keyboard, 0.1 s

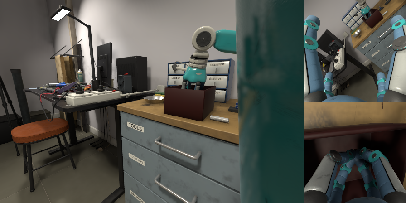R 152 93 491, -4 95 30, 99 0 11, 0, tips 0 -6 123, 6 0 123, 0 5 123, -7 0 122. L -355 -109 26, 69 7 72, 72 -2 -69, 126, tips 0 73 123, 73 0 123, 0 -73 123, -73 0 123. Head -52 12. Camera 136, 0 21 98, 100 0 0

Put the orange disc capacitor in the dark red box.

R> a1 f5
